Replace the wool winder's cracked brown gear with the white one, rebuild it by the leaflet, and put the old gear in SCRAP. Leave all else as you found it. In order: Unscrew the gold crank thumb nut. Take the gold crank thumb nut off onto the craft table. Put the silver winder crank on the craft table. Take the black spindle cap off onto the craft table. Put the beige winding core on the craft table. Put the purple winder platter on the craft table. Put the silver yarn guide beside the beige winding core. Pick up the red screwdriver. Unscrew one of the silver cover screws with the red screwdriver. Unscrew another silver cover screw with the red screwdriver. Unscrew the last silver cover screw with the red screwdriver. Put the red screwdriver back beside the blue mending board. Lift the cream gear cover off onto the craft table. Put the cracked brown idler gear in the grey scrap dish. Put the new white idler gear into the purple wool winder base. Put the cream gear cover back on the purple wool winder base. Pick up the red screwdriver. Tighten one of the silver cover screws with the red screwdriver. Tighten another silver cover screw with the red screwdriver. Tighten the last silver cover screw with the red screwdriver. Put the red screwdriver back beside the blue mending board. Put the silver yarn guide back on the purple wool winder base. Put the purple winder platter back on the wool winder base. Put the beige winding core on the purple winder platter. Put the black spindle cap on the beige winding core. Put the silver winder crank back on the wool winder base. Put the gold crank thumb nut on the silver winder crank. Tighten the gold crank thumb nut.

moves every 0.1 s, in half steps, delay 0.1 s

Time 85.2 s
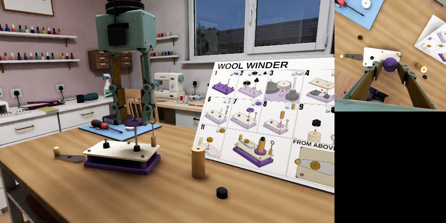C512 R477529386501600501595500469056e451346329

R514462531498502500500
R528492566498506500500
R540514594498506500500
R546540609500506500500
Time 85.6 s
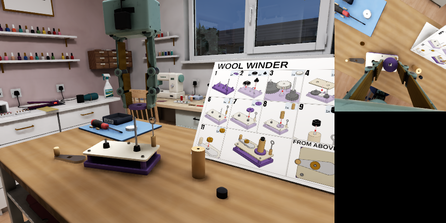C512 R481523395500600499594500466056e450345327

R546560605502506500500
R542580594506506498500
R533598578506506498500
R523608557
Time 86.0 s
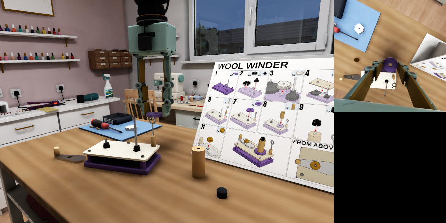C512 R490536416499600497593500462056e458360346

R516608537
R509588520
R502566508
R500542500
